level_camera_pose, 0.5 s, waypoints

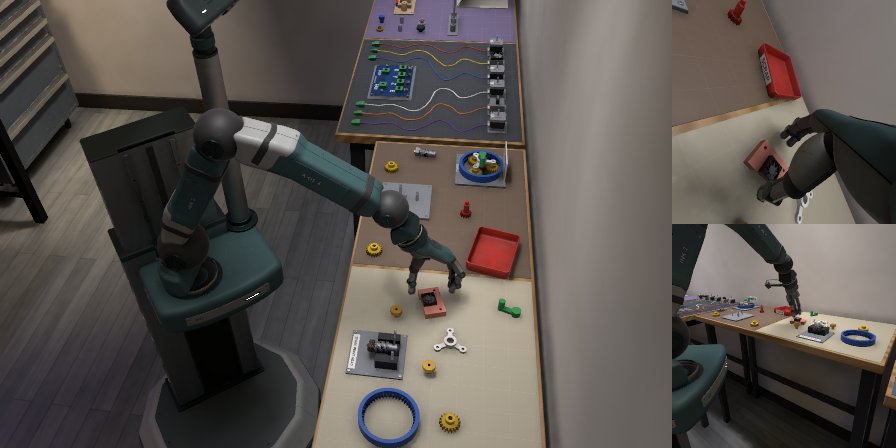R 152 1070 931, -8 97 -24, 98 13 18, 74, tips 15 3 125, 24 94 125, 6 91 126. Base. Camera 1117, -4 68 73, 100 5 0
R538767483492597476598513518074t500500500i500500500m500500500 B500500500

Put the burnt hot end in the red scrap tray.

R529759472490597479599511504074t500499500i500497500
